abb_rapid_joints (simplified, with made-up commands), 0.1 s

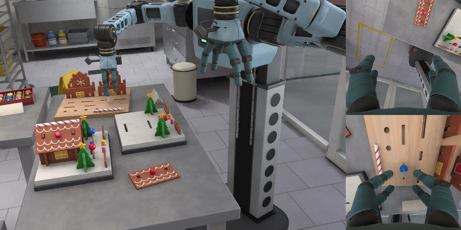R joints 82 79 -89 120 -95 84 -21, 397 -322 97, 1 0 -100, -47 -88 0, 40, tips 18 -28 132, 19 28 131, -19 28 131, -19 -29 131. L joints 110 80 -80 120 -71 114 -46, 358 327 301, 0 0 -100, 0 -100 0, 112, tips 19 66 131, 19 -66 131, -19 -66 131, -19 66 131. Torso joints 673. Base. Camera 916 945 563, -49 -77 -41, -83 56 -4
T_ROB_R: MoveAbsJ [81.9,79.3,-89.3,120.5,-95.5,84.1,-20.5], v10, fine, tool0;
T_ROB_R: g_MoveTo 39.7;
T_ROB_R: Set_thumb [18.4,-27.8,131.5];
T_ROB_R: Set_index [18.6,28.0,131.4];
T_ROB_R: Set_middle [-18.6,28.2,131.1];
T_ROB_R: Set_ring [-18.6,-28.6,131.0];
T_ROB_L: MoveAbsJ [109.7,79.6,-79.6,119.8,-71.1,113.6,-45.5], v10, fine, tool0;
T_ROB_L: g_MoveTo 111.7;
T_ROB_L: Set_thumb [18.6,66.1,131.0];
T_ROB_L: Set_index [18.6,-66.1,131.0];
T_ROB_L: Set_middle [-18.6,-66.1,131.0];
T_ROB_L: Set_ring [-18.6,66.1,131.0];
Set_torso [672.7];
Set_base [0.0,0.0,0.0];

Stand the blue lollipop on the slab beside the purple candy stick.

T_ROB_R: MoveAbsJ [80.1,78.7,-90.4,119.6,-96.7,82.0,-20.6], v80, fine, tool0;
T_ROB_R: g_MoveTo 30.3;
T_ROB_R: Set_thumb [18.4,-23.2,131.5];
T_ROB_R: Set_index [18.6,23.1,131.4];
T_ROB_R: Set_middle [-18.6,24.0,131.1];
T_ROB_R: Set_ring [-18.6,-24.3,131.0];
Set_base [0.0,0.1,0.0];
